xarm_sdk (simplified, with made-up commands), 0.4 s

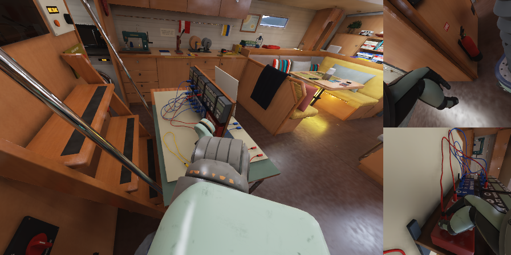R 75 -641 906, -54 -40 -74, 59 -80 0, 0, tips 15 31 103, 14 49 105, 5 38 53. L 131 339 537, 0 0 -100, -99 17 0, 13, tips 13 -21 105, 13 -57 105, 5 -37 62. Base. Head -72 40. Camera 63 -80 1416, 17 -73 -66, -95 -30 8
right.set_servo_cartesian([75.5, -641.0, 906.5, 179.8, 41.9, 36.4])
right.set_gripper_position(0)
right.move_thumb(14.7, 31.3, 103.2)
right.move_index(14.0, 49.0, 104.9)
right.move_middle(5.3, 37.9, 52.7)
left.set_servo_cartesian([130.9, 338.8, 537.3, -180.0, -0.2, -99.9])
left.set_gripper_position(135)
left.move_thumb(13.0, -21.5, 104.9)
left.move_index(12.7, -57.1, 105.4)
left.move_middle(4.8, -36.7, 62.3)
base.move(0.0, 0.0, 0.0)
head.move(-72.4, 40.3)

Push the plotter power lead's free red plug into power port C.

right.set_servo_cartesian([73.5, -640.3, 905.4, 179.9, 42.1, 36.0])
right.move_thumb(18.0, 63.5, 84.3)
right.move_index(20.4, 15.7, 82.8)
right.move_middle(5.3, 37.9, 52.6)
left.set_servo_cartesian([130.5, 338.8, 537.5, -179.9, -0.1, -99.9])
left.move_thumb(12.6, -21.3, 104.9)
left.move_index(12.6, -56.8, 105.4)
left.move_middle(4.7, -36.8, 62.5)
